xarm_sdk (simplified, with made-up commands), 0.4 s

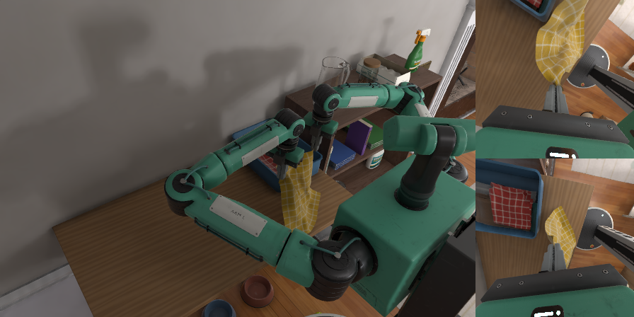R 478 -166 278, 1 0 -100, -95 -30 -1, 2. L 444 33 277, -1 0 -100, -96 -29 1, 2. Base. Camera -166 750 1158, 57 -49 -66, -63 -78 4
right.set_servo_cartesian([477.5, -165.7, 277.7, -179.7, -0.1, -72.5])
right.set_gripper_position(13)
left.set_servo_cartesian([444.0, 32.9, 277.4, 179.6, 0.1, -72.9])
left.set_gripper_position(13)
base.move(0.0, 0.0, 0.0)

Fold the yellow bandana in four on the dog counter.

right.set_servo_cartesian([470.0, -169.6, 329.4, -179.7, -0.1, -87.3])
right.set_gripper_position(22)
left.set_servo_cartesian([466.3, 63.6, 329.3, 179.4, 0.1, -87.2])
left.set_gripper_position(21)
